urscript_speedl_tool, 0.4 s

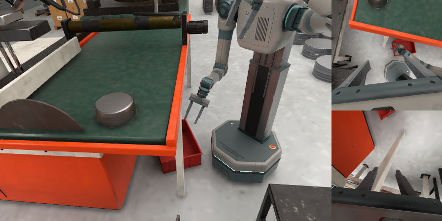R 93 904 1094, -45 80 -41, 87 28 -41, 62. L 276 297 960, -33 94 8, -19 -15 97, 119. Camera 1612, -5 60 80, 100 8 0

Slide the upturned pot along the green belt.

speedl(in_tool([-0.219, 0.066, -0.030, -0.07, -0.28, -0.65]), a=5) # right
rq_move(116) # right
speedl(in_tool([0.045, -0.020, 0.007, 0.10, 0.13, -0.34]), a=5) # left
rq_move(26) # left
